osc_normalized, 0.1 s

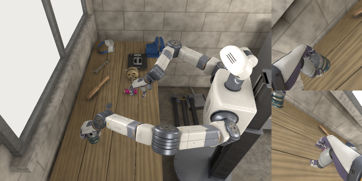R 545 -28 158, 0 0 -100, 100 0 0, 55, tips 15 12 124, 21 82 126, 4 82 125, -13 82 121, -27 84 109. L 723 294 125, 0 0 -100, -100 0 0, 54, tips 15 -11 124, 21 -81 125, 4 -78 125, -12 -74 122, -28 -76 109. Base. Camera 332 821 1076, 18 -68 -71, -97 -26 0

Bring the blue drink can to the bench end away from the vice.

[0.000, 0.000, 0.000, 0.000, 0.000, 0.000, -0.15, 0.000, 0.000, 0.000, 0.000, 0.000, 0.000, 0.000, 0.000, 0.000, 0.000, 0.000, 0.000, 0.000, 0.000, 0.000, -0.041, 0.062, -0.014, 0.000, -0.004, 0.039, 0.18, 0.000, 0.000, 0.000, 0.000, 0.000, 0.000, 0.000, 0.000, 0.000, 0.000, 0.000, 0.000, 0.000, 0.000, 0.000, 0.000, 0.000, 0.000]
